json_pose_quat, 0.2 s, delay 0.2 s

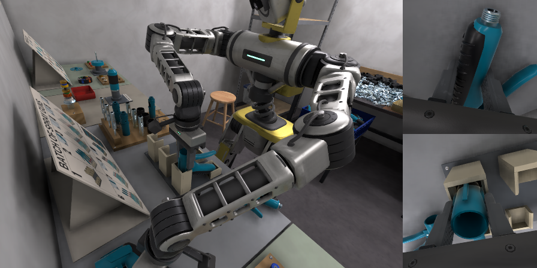R 414 61 102, -1 0 -100, -1 -100 0, 38. L 604 228 2, 11 -20 -97, 90 44 1, 31. Base. Camera 672 426 497, -54 -63 -56, -80 60 8
{"right": {"position": [0.414, 0.061, 0.102], "rotation": [0.000, -1.000, 0.003, 0.007], "gripper": 0.038}, "left": {"position": [0.604, 0.228, 0.002], "rotation": [0.102, 0.526, 0.842, -0.056], "gripper": 0.031}, "base": [0.000, 0.000, 0.000]}

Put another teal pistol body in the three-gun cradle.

{"right": {"rotation": [0.000, -1.000, 0.003, 0.008], "gripper": 0.056}, "left": {"position": [0.604, 0.229, 0.002], "gripper": 0.018}}
